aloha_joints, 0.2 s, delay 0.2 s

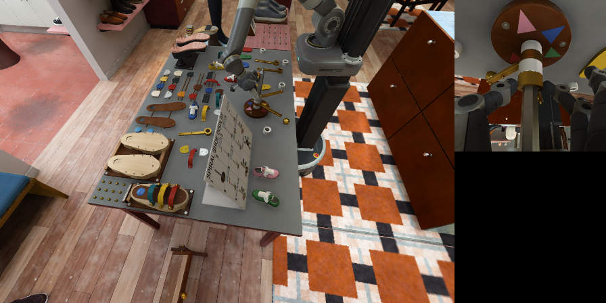R joints -8 46 21 111 -27 70 93, 382 182 116, -56 -13 -81, 21 -98 1, 38, tips 0 -32 175, 30 94 176, 0 29 178, -30 95 176. Torso joints 827. Base. Camera 481 1066 858, 6 -54 -84, -100 -8 -1
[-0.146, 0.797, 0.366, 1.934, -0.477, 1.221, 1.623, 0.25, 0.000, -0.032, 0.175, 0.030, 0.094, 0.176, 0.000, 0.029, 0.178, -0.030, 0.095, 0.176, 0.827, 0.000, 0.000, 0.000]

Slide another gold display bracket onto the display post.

[-0.144, 0.797, 0.366, 1.936, -0.477, 1.219, 1.623, 0.34, 0.000, -0.040, 0.175, 0.030, 0.108, 0.169, 0.000, 0.037, 0.178, -0.030, 0.108, 0.169, 0.827, 0.000, 0.000, 0.000]
